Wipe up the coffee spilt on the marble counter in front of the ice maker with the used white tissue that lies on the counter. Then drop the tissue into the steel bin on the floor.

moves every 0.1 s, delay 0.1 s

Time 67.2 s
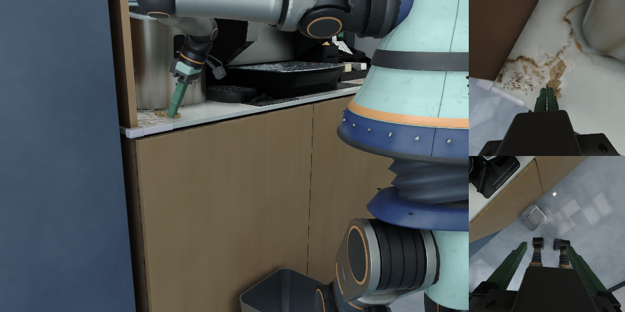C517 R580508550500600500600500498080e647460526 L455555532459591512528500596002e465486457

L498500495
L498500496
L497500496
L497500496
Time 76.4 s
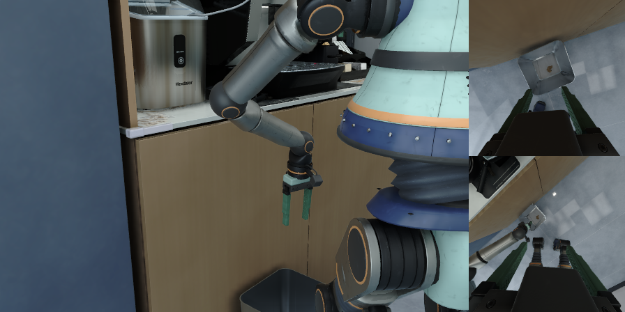C517 R580508550500600500600500498080e647460526 L539637539495600507585500552059e495540496

hold
hold
hold
hold
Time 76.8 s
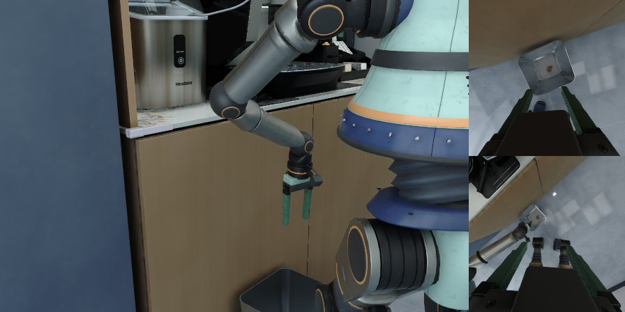C517 R580508550500600500600500498080e647460526 L539637539495600507585500552059e495540496

hold
hold
hold
hold
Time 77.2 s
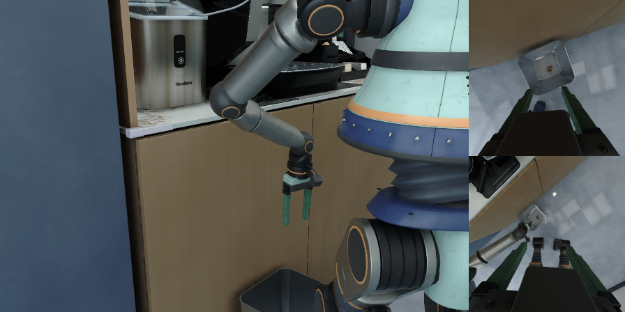C517 R580508550500600500600500498080e647460526 L539637539495600507585500552059e495540496

done
